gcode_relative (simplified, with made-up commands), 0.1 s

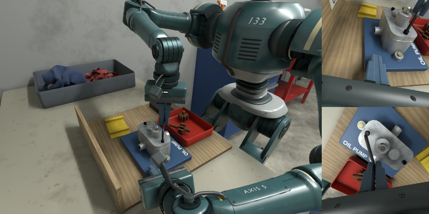R 415 24 115, 1 -2 -100, 78 -63 2, 4. L 510 113 42, -18 -88 -44, -98 21 -2, 0. Base. Camera 676 396 432, -47 -72 -51, -84 55 1

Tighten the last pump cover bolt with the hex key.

T1 G91 G1 X-0.8 Y0.9 Z-0.5 A-0.1 B0.0 C-1.5 S0.4
T2 G91 G1 X0.0 Y0.0 Z0.0 A0.0 B0.0 C0.0 S0.3
